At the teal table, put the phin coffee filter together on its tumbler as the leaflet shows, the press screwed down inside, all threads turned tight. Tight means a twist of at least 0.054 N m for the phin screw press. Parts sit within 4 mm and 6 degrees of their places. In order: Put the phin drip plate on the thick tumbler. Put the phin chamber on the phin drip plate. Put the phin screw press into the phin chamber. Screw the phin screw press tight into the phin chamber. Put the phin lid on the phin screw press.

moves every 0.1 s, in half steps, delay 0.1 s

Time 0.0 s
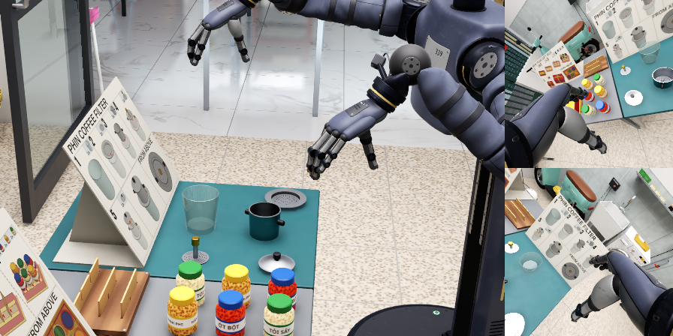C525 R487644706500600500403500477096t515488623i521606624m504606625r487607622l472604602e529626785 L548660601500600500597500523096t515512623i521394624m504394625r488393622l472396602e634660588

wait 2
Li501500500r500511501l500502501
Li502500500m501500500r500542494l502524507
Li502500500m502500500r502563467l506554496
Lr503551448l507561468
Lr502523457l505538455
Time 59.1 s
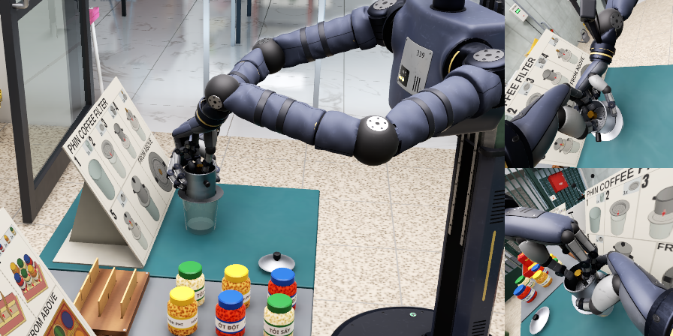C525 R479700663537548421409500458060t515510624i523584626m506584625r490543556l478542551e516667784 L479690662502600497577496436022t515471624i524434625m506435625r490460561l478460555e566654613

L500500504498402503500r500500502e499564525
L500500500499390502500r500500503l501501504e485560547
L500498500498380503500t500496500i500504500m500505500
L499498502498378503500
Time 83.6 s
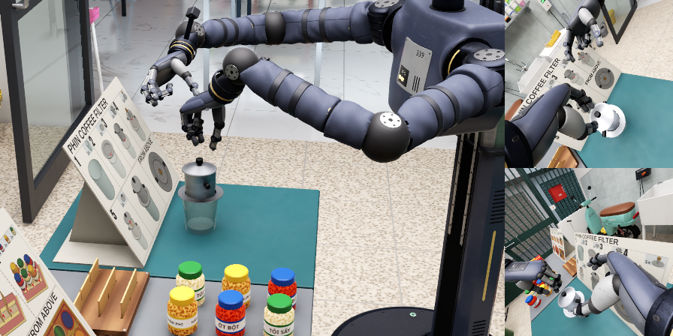C525 R463663697537548421409500458085t515497624i524596625m506596626r490540566l479539559e519654805 L483673660499600500579501438025t515473624i524433625m507432625r490459565l478461558e568649610

L562450469r500501501l500500501
L557456473499500497500
L544466479
L529476486
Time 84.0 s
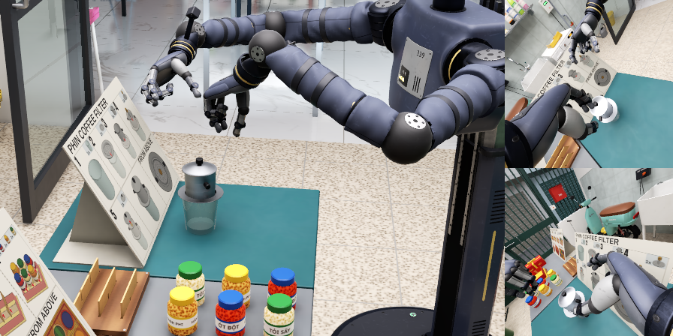C525 R463663697537548421409500458085t515497624i524596625m506596626r490540566l479539559e519654805 L495663654500600500579500439025t515473624i524433625m507433625r490460566l478461559e576646601

L516488493
L505496499500500500500
hold
hold
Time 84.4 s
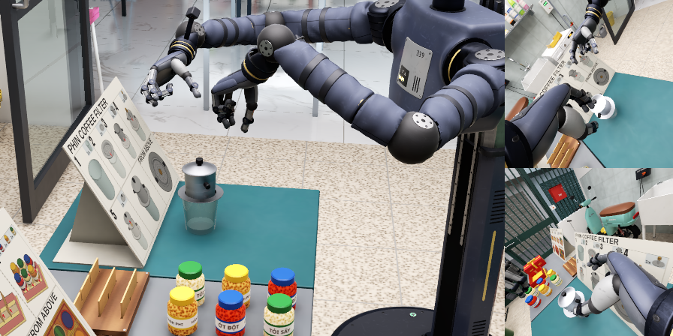C525 R463663697537548421409500458085t515497624i524596625m506596626r490540566l479539559e519654805 L498661653500600500579500439025t515473624i524433625m507433625r490460566l478461559e578644599

hold
hold
hold
hold
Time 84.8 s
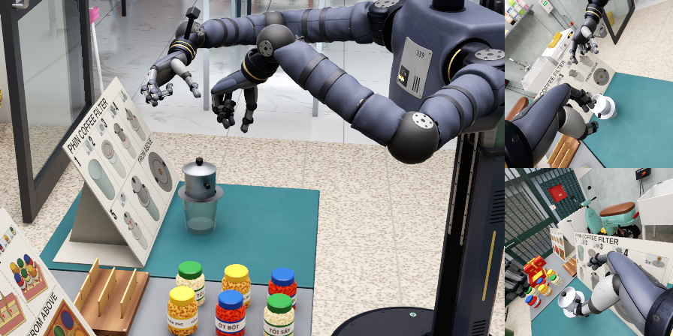C525 R463663697537548421409500458085t515497624i524596625m506596626r490540566l479539559e519654805 L498661653500600500579500439025t515473624i524433625m507433625r490460566l478461559e578644599

hold
hold
hold
hold
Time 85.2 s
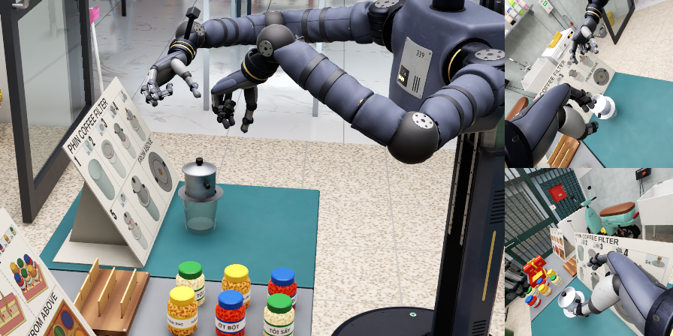C525 R463663697537548421409500458085t515497624i524596625m506596626r490540566l479539559e519654805 L498661653500600500579500439025t515473624i524433625m507433625r490460566l478461559e578644599

done
